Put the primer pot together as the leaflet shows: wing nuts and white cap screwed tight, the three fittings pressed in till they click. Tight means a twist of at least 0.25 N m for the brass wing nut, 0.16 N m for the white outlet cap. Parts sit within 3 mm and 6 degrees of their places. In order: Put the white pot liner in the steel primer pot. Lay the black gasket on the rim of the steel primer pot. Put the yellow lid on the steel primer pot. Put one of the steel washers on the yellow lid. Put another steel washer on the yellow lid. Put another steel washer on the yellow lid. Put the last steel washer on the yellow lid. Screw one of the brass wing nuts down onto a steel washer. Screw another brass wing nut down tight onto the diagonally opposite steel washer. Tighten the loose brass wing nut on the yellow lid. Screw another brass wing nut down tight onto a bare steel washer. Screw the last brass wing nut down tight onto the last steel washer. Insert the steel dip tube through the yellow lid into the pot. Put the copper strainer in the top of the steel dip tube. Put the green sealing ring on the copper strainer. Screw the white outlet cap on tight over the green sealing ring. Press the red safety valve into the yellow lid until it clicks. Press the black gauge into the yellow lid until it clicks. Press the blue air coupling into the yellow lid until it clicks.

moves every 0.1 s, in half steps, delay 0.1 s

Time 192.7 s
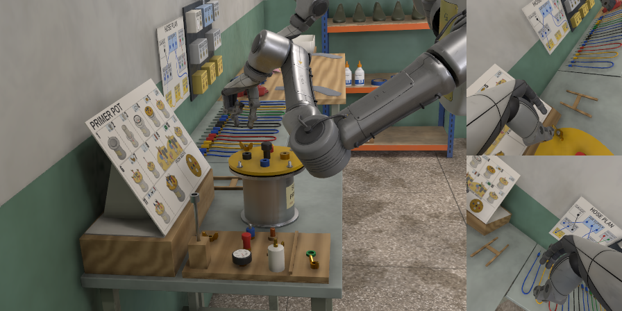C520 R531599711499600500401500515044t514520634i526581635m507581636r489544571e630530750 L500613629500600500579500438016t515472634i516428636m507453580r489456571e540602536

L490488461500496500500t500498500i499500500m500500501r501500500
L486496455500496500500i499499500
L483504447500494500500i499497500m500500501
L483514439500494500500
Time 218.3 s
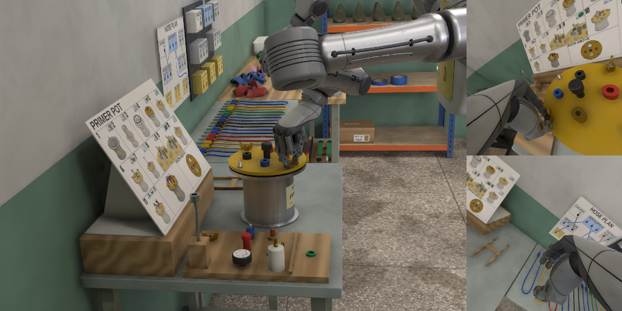C520 R531599711499600500401499515044t514520634i526581635m507581636r489544571e630530750 L528629590501600500586500551001t517462634i517437635m507452567r489453560e527554522

L504502494t500485495
L502502494t500485495
Lt500485495
L502504496t500485495
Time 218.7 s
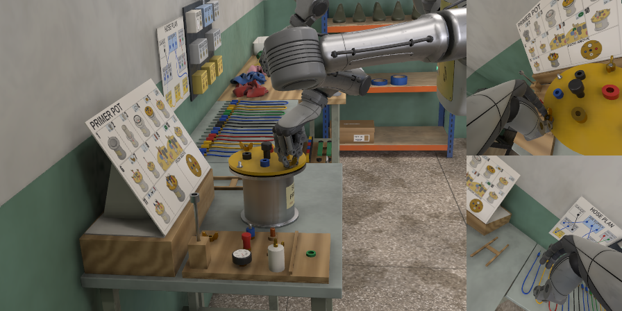C520 R531599711500600500401500515044t514520634i526581635m507581636r489544571e630530750 L528629590501600500586499551001t517462634i517437635m507452567r489453560e527554522

Lt500485495
Lt500485495
L502504494t500485495
L500502494t500485495
L502500492t500485495
L502500492t500485495i503515494
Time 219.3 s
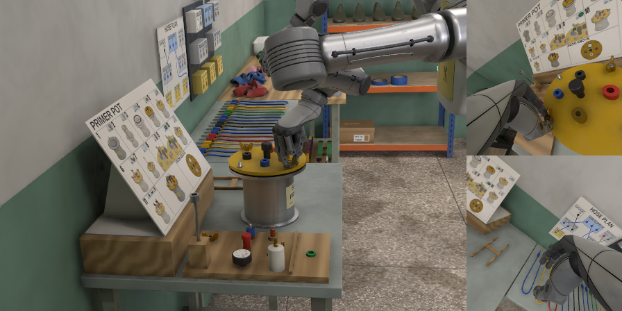C520 R531599711499600500401500515044t514520634i526581635m507581636r489544571e630530750 L528629590501600500586499551002t516463634i517438635m507452567r489453560e527554522

L500498494t500485495
L500500496t500484495
L500502498t500484495i501514495
L500504498t500484495
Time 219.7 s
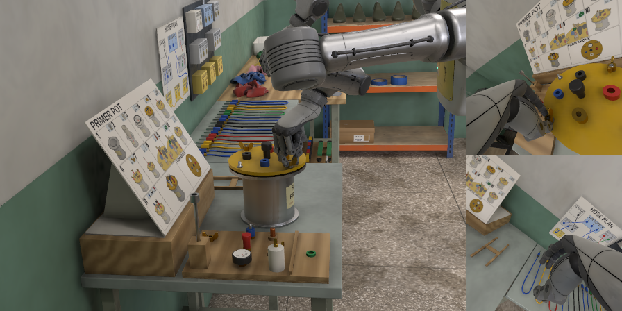C520 R531599711499600500401499515044t514520634i526581635m507581636r489544571e630530750 L528629590501600500586499551002t516463634i519438635m507452567r489453560e527554522

Lt500484495
L500506496t500484495
L500504496t500484495
L498500498t500484495
L500502498t500484495
Lt500483494
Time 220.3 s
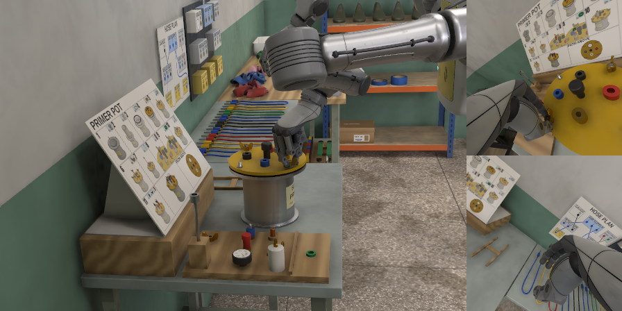C520 R531599711499600500401499515044t514520634i526581635m507581636r489544571e630530750 L528629590501600499586499551002t516463634i517438635m507452567r489453560e527554522

Lt500483494
L502504498t501483494
Lt500483495
L500502500t500484495
L498500500t500484495
L500500498t501483495
L502502498t501483494
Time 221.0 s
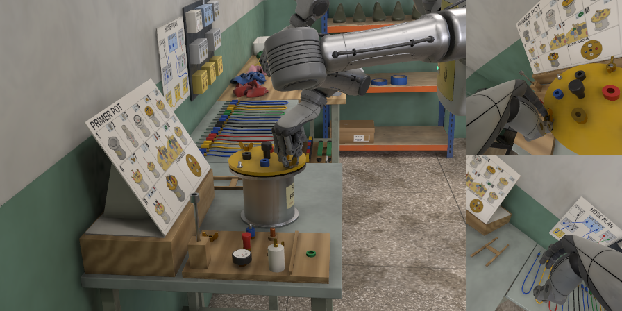C520 R531599711499600500401499515044t514520634i526581635m507581636r489544571e630530750 L528629590501600499586499551002t516463634i517438635m507452567r489453560e527555522

L502504498t501483494
Lt501483494
L500504498t501484495
L500502500t501484495
L500500500t501483495
L502502500t501483495
Lt501483494
L502504498t501483494
Lt501484495
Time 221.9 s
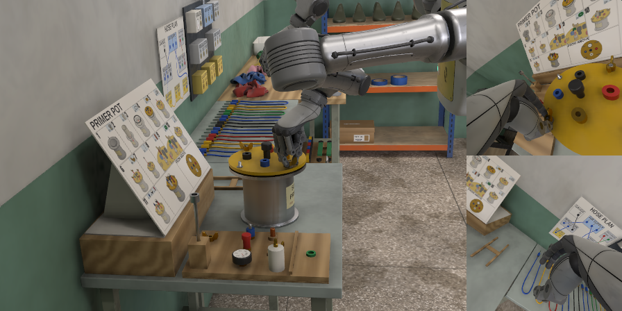C520 R531599711499600500401499515044t514520634i526581635m507581636r489544571e630530750 L528629590501600499586499551002t516463634i517438635m507452567r489453560e527555522

Lt501484495
L502500502t501484495
L502500500t501484495
L502502498t501483494
Lt501483494
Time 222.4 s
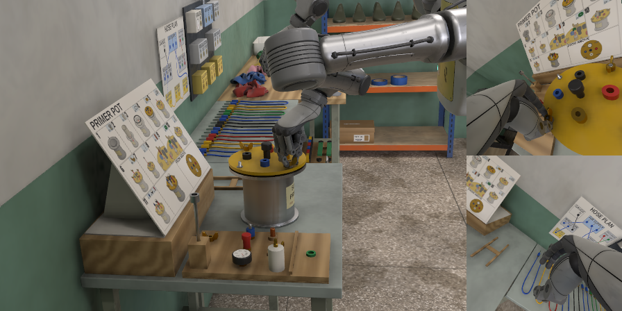C520 R531599711500600500401500515044t514520634i526581635m507581636r489544571e630530750 L528629590501600499586499551002t516462634i517437635m507452567r489453560e527555522

L502504498t501483494
Lt501484494
L502504498t501484495
Lt501484495
Lt500484495
Lt500484495
Lt500485495
Lt500493498i501507498
L504500502t500501500i500500501
L506498504i500499500
L508498504t500501500
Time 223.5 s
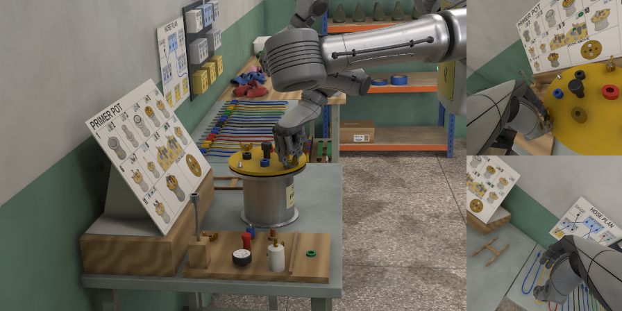C520 R531599711499600500401499515044t514520634i526581635m507581636r489544571e630530750 L528629591501600499586500551002t516463634i517436636m507452567r489453560e527555523

L508494504500500502500t500501500i500501499
L508492504t500502500i500501499
L508492504t499505500i500499499m500500501r500501501
L506492506502500500500t498509500i500496498m500501505r500502505
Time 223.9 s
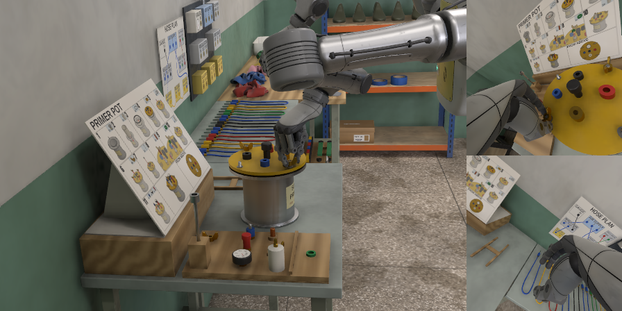C520 R531599711500600500401500515044t514520634i526581635m507581636r489544571e630530750 L529629592500600499586500551006t516464634i516430636m507452567r489453560e527555524

L505494512t498511500i500493498m500503506r500501506e497490516
L505496520i501493498m500501508r500501506e494474530
L507496526m500500507r500501505e492472542
L511498527i501499500m500499506r500502505e494488540
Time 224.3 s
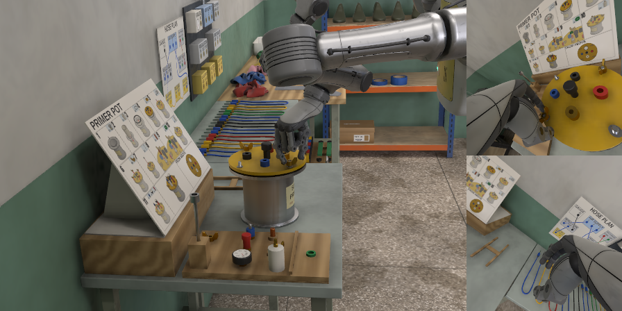C520 R531599711499600500401499515044t514520634i526581635m507581636r489544571e630530750 L530628595500600500586500551021t514475634i516421634m507454574r489455566e526552528

L517498523
L519498515i501505501
L522498507i501507500m500500501
L524498497i501509500e497492514
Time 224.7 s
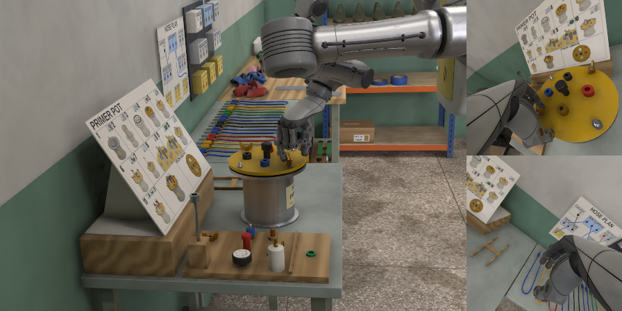C520 R531599711500600500401500515044t514520634i526581635m507581636r489544571e630530750 L532628600500600500586500552026t514476634i516415635m507453579r489457571e526551535

L525500489i501509500e498480508
L521498483i500509500e500476502
L515498475i500508499e502482492
L510498470i499506499
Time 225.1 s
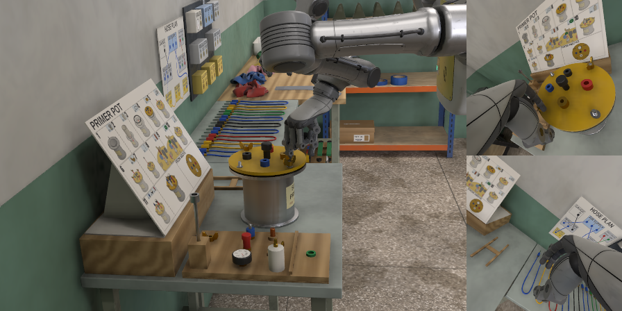C520 R531599711500600500401500515044t514520634i526581635m507581636r489544571e630530750 L536628598500600500586500551022t514476634i517422636m507453580r489457571e525548536

L502500468
L496500468i499501500
L492500472i498498500
L485500475i498495501
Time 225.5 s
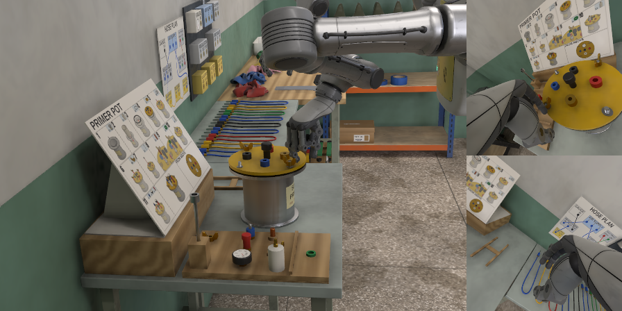C520 R531599711500600500401500515044t514520634i526581635m507581636r489544571e630530750 L537628593500600500586500551018t514476634i518430634m507453580r489457571e526546531

L481502483i498492501
L478502493i498490502
L478502505i498490501
L481500515i499491501
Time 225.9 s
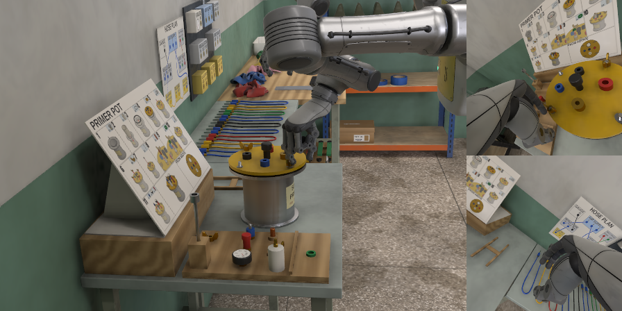C520 R531599711499600500401499515044t514520634i526581635m507581636r489544571e630530750 L533628590500600500586500551020t514476634i516427635m507453580r489457571e526546527

L487498521i499493500
L495498526i500495500
L501498526i501498500
L509498525i501502500
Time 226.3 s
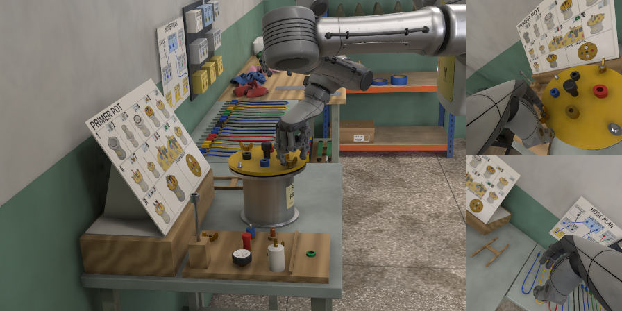C520 R531599711500600500401500515044t514520634i526581635m507581636r489544571e630530750 L530628595500600500586500552025t514476634i514417636m507453580r489457571e526546531

L515498521i502505500
L519498517i502507500
L522498509i502509500e499502518
L524500499i501510499e499496512
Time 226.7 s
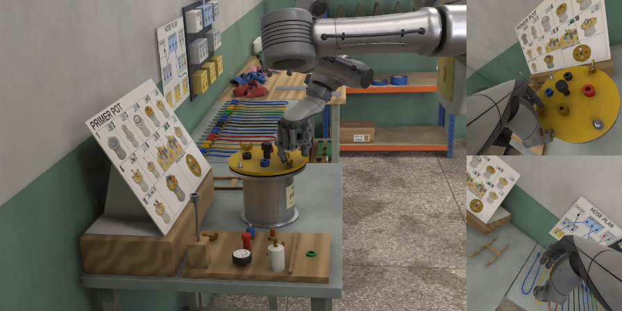C520 R531599711500600500401500515044t514520634i526581635m507581636r489544571e630530750 L532628599500600500586500552026t514476634i516415636m507453580r489457571e525547536

L525500489i501510499e500500502
L523500481500500500500i501509499
L515500475i500508499
L510500470
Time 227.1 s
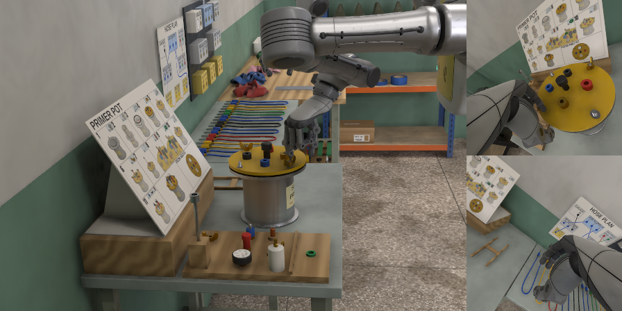C520 R531599711499600500401500515044t514520634i526581635m507581636r489544571e630530750 L536628598500600500586500551022t514476634i517423636m507453580r489457571e525547537

L504498470
L498498468i499500500
L492500472i498497500
L485500475i498494501
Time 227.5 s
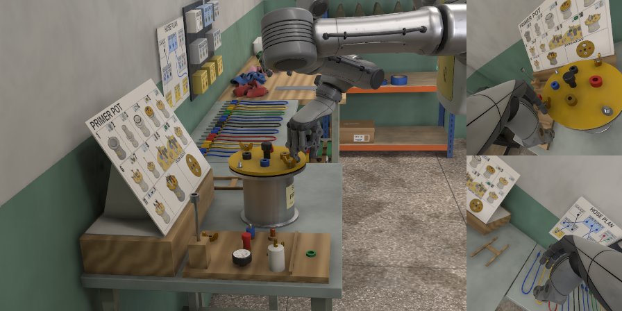C520 R531599711500600500401500515044t514520634i526581635m507581636r489544571e630530750 L537628593500600500586500551018t514476634i518430634m507453580r489457571e526547532

L481502485i497492501
L476502493i498490501
L478500505i498490501
L481500513i499492501
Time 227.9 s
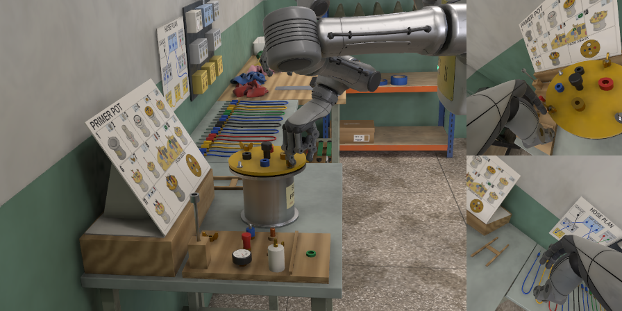C520 R531599711499600500401499515044t514520634i526581635m507581636r489544571e630530750 L533628590500600500586500551020t514476634i516427635m507453580r489457571e526546527

L489498513i499494501
L496498506
L500498500i501498500
Li501500500
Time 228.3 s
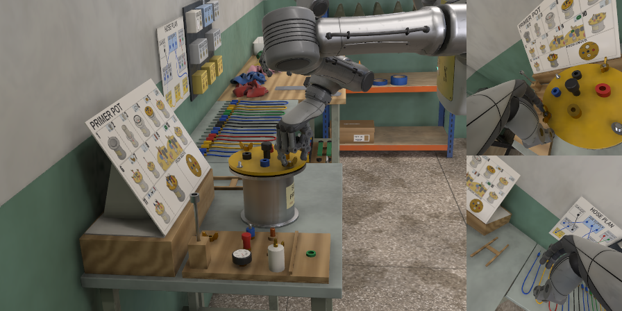C520 R531599711500600500401500515044t514520634i526581635m507581636r489544571e630530750 L530628593500600500586500552024t514476634i515419636m507453580r489457571e526546529

Li501501500
L500498506i501502500
L499498518i501502500
L503498526i501503499e497498528
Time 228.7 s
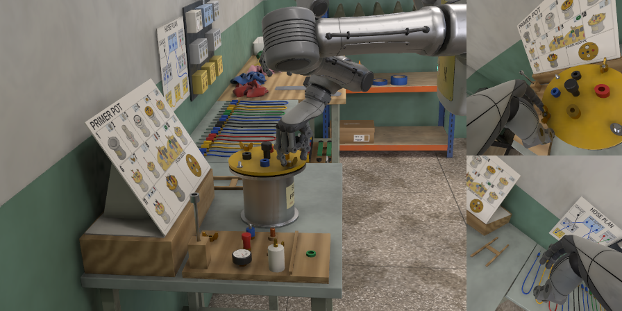C520 R531599711499600500401499515044t514520634i526581635m507581636r489544571e630530750 L530628594500600500586500552024t514476634i515419636m507453580r489457571e526546529

L508498528e496496532
L515498523i502505499
L519498517i502507500
L524500509i502508500
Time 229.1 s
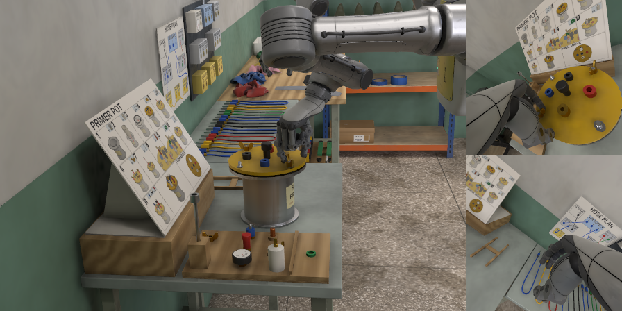C520 R531599711500600500401500515044t514520634i526581635m507581636r489544571e630530750 L532628599500600500586500552025t514476634i516417635m507453580r489457571e526546535

L524500499i501508499
L525500491i500508499
L521500483
L515498475
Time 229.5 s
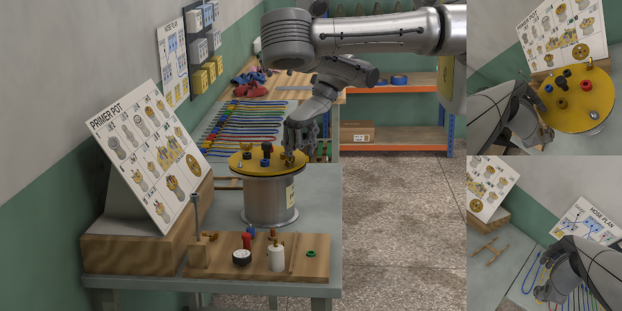C520 R531599711500600500401500515044t514520634i526581635m507581636r489544571e630530750 L536628599500600500586500551022t514476634i517423635m507453580r489457571e525547537

L512498471
L504500470i499501500
L498500468i498500500
L492500472i498498500
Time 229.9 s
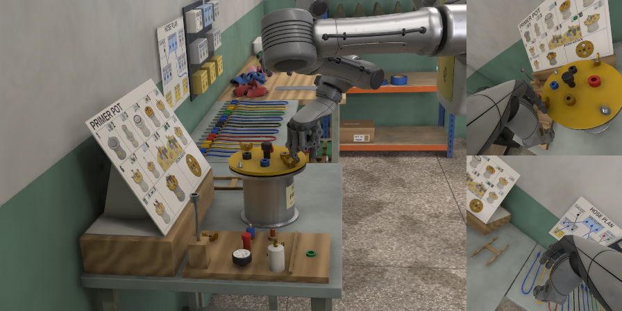C520 R531599711500600500401500515044t514520634i526581635m507581636r489544571e630530750 L537628594500600500586500551019t514476634i518428635m507453580r489457571e526547533

L485500475i498495500
L481502483i498493501
L476502493i498491501
L478500505i498491501
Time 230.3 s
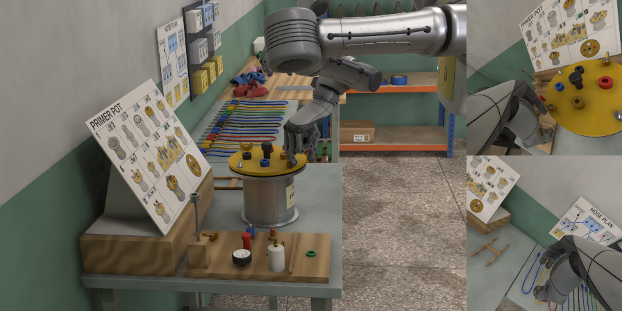C520 R531599711499600500401499515044t514520634i526581635m507581636r489544571e630530750 L534628590500600500586500551019t514476634i516428635m507453580r489457571e526547528

L481498515i499492501
L487498521i499493501e497496518
L495498524e497496524
L497498516i501498500e497494516
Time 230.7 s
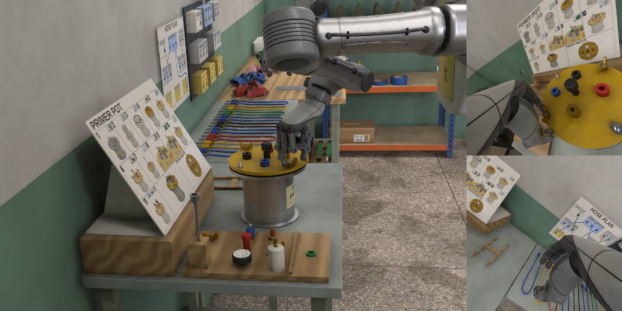C520 R531599711500600500401500515044t514520634i526581635m507581636r489544571e630530750 L530629594500600499586500552024t514476634i515419636m507453580r489457571e526546529

L496498502e500500500
L496496492t501497500i502503499e501498488
L497492488t501493500
L497492486t502490501
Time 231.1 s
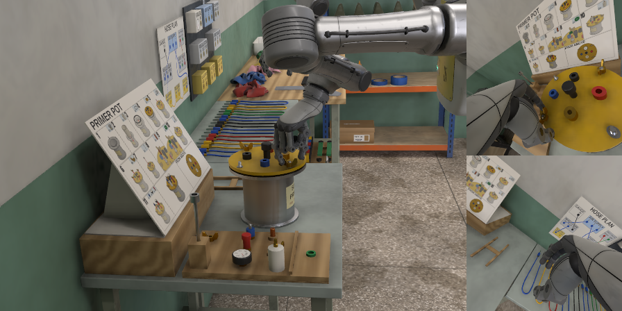C520 R531599711500600500401500515044t514520634i526581635m507581636r489544571e630530750 L529628594500600500586500552023t514475634i516418635m507453580r489457571e526546530

L497492486t500498500i501505500
L499496488t501488496i502517497m500500497r500499498
L499498490t500500499i500501501m499500500r501500500
Lt500499501i499500501m500500501
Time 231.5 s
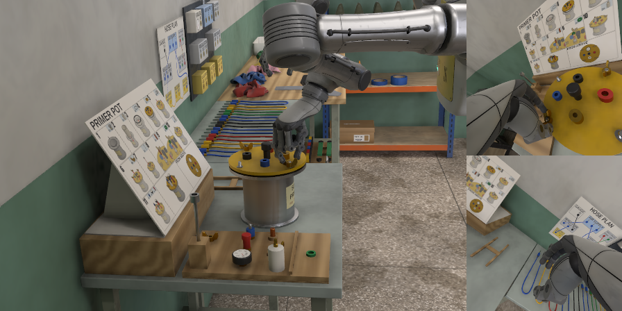C520 R531599711499600500401499515044t514520634i526581635m507581636r489544571e630530750 L528627592500600500586500551007t516464633i518429634m507453579r489456570e526544528

Li498499501r500500501
Lt500500501i499505500
Lt500499500i500505500
Li500505500
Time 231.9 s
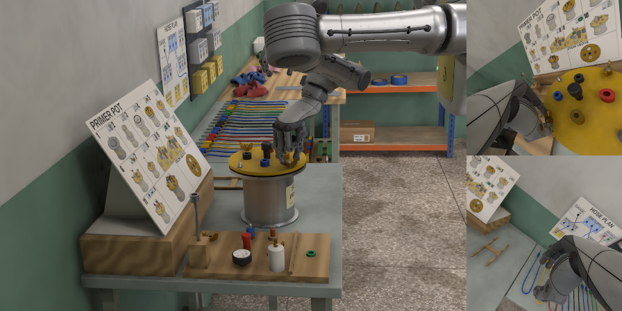C520 R531599711500600500401500515044t514520634i526581635m507581636r489544571e630530750 L528627592500600500586500552009t516466634i516428635m507453580r489456571e527544527

Lt501495499i501505499
L500500496500504500500t501484495i502515495m500500497r500500498
L500502494500510500500t500501500i500501500m499500500r500500501
L502504494502520500500t500496499i501507499m500500499r500500499
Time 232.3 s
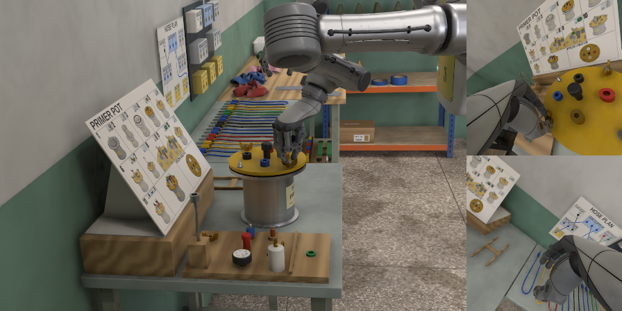C520 R531599711500600500401500515044t514520634i526581635m507581636r489544571e630530750 L528627591500600499587500550000t517457632i517437634m507453579r489456570e527544527

L504504496502530500500t499498500i501506499m500500497r500500497
L504504496500544500500t500495498i501508497r500500497e506492464
L502502496500558500500t500497499i501506498m500500497r500500497
L504502496500566500500t499501500i500503499m500500497r500500497
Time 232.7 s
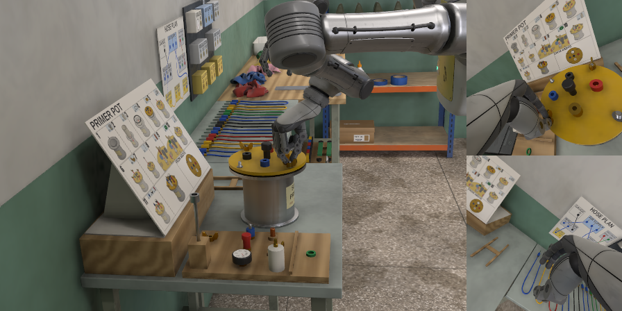C520 R531599711499600500401499515044t514520634i526581635m507581636r489544571e630530750 L528628591500600500597500525000t518457632i517438634m507453576r489456568e528543521

L504502496502566500500t499502501i500501500m500500497e519486437
L504502496502562500500t499505502i500500501m500500497r500499497
L504502496502560500500t499504502i500499501r500499499
L502502496502556498500m500500501r500499501
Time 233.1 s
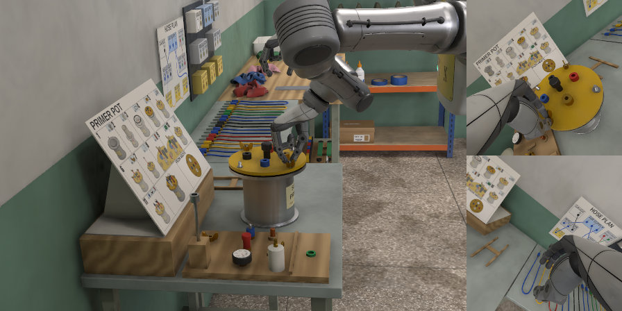C520 R531599711499600500401499515044t514520634i526581635m507581636r489544571e630530750 L528628591499600500598501479000t517457632i517437635m507453573r489456564e531540510

L502502494502554498500t499504501m500500503r500500502e525482447
L500500494502550500500r500501503
L500500494500548500500t499504501m500500503
L500500494500546500500r500501502
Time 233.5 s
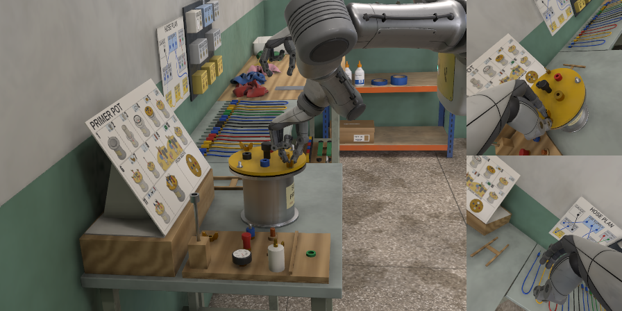C520 R531599711499600500401499515044t514520634i526581635m507581636r489544571e630530750 L528628591500600500583500444000t517458633i517435635m507453575r489456567e536537499

L500500494502542500500i500501500m500500502r500500502
L500500494502540498500
L500500496502538498500i500501500m500500502
L500500496502528500500r500500501e506486498
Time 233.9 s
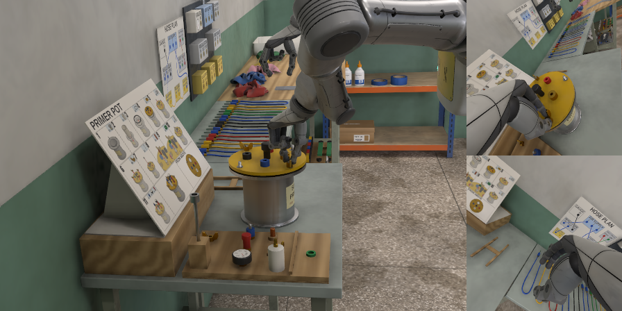C520 R531599711499600500401499515044t514520634i526581635m507581636r489544571e630530750 L528628591500600500562500421000t517458633i517434636m507453577r489456569e540534494

hold
L500500496500504500500
hold
hold
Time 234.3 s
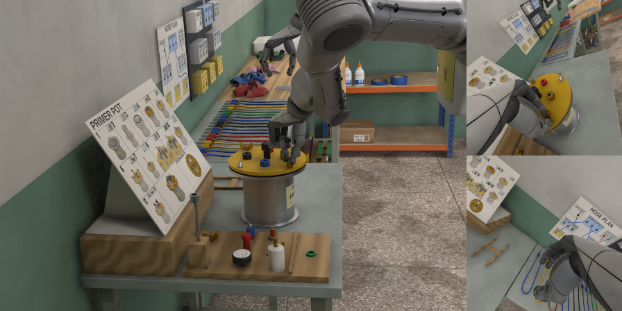C520 R531599711499600500401499515044t514520634i526581635m507581636r489544571e630530750 L528628591500600500555500416000t517458633i517434636m507453579r489456570e541532493

L500502496500508500500
L500502496500522500500
L500500496500530500500
L500500496500532500500
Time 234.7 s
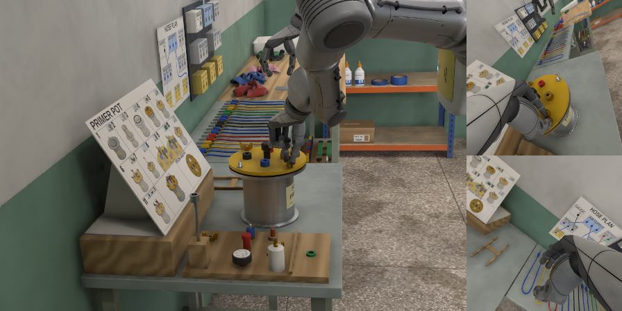C520 R531599711499600500401499515044t514520634i526581635m507581636r489544571e630530750 L528628591500600500546500411000t517458633i516433636m507453579r489456570e541531493

L500502496500534500500
L500500496500534500500
L500500496500534500500
L500502496500534500500
